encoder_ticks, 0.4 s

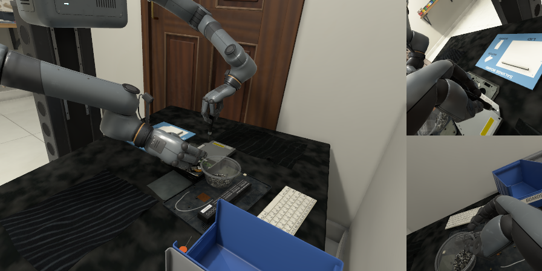R joints 38 44 -74 97 151 33 -16, 552 0 627, 30 81 -50, 94 -35 1, 8, tips 17 29 123, 25 63 125, 6 44 75, -13 40 66. L joints 24 64 -46 99 104 -71 -93, 423 256 618, 0 -3 -100, 42 91 -3, 8, tips 17 -34 123, 25 -58 124, 6 -59 124, -14 -43 56. Torso joints 527. Base. Camera 883 -469 960, -50 74 -44, 81 59 7
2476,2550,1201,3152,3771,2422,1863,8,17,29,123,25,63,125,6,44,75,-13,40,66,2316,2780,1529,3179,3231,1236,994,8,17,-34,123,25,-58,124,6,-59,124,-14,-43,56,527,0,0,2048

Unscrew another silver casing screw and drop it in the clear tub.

2476,2551,1202,3154,3771,2422,1863,8,16,30,124,25,64,125,6,44,74,-13,40,66,2470,2666,1400,3086,3145,945,600,0,23,-70,105,23,-39,115,6,-40,113,-13,-42,57,526,0,0,2048
